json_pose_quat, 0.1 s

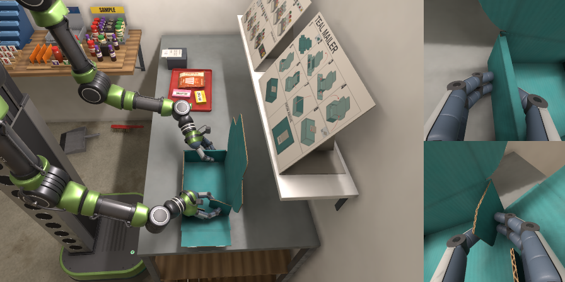R 581 -186 853, 85 6 -52, -11 -95 -28, 3, tips 0 -10 146, 12 8 147, -12 10 147. L 581 49 853, 63 -31 -72, -23 -95 21, 6, tips 0 14 144, 12 -9 146, -12 -9 147. Base. Camera 517 -656 1806, 6 64 -77, 100 -6 2
{"right": {"position": [0.581, -0.186, 0.853], "rotation": [0.099, -0.864, 0.116, -0.480], "gripper": 0.003, "thumb": [0.000, -0.010, 0.146], "index": [0.012, 0.008, 0.147], "middle": [-0.012, 0.010, 0.147]}, "left": {"position": [0.581, 0.049, 0.853], "rotation": [0.142, 0.923, -0.071, 0.349], "gripper": 0.006, "thumb": [0.000, 0.014, 0.144], "index": [0.012, -0.009, 0.146], "middle": [-0.012, -0.009, 0.147]}, "base": [0.000, 0.000, 0.000]}

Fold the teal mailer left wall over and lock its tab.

{"right": {"position": [0.580, -0.186, 0.844], "rotation": [0.105, -0.862, 0.114, -0.483], "gripper": 0.000, "thumb": [0.000, 0.014, 0.131], "index": [0.012, -0.011, 0.137], "middle": [-0.012, -0.008, 0.137]}, "left": {"position": [0.581, 0.048, 0.853], "rotation": [0.145, 0.923, -0.071, 0.349], "gripper": 0.000, "thumb": [0.000, 0.004, 0.140], "index": [0.012, 0.001, 0.141], "middle": [-0.012, 0.006, 0.140]}}
